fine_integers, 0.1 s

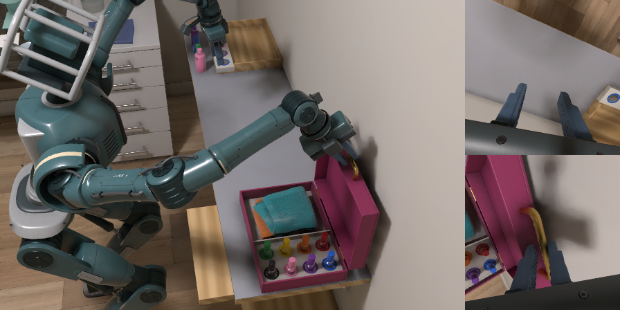R 692 -309 1092, 63 1 -78, 78 1 63, 16. L 461 219 1045, 14 0 -99, -17 99 -2, 44. Base. Camera 302 -1073 1910, 11 70 -70, 99 -16 -1
69156,-30870,109234,18240,18405,6476,1625,46052,21888,104491,-2518,29951,-161,4413,0,0,0

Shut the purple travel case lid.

67425,-30885,109083,18273,18432,6447,1586,46050,21906,104492,-2517,29952,-157,4413,0,6,0
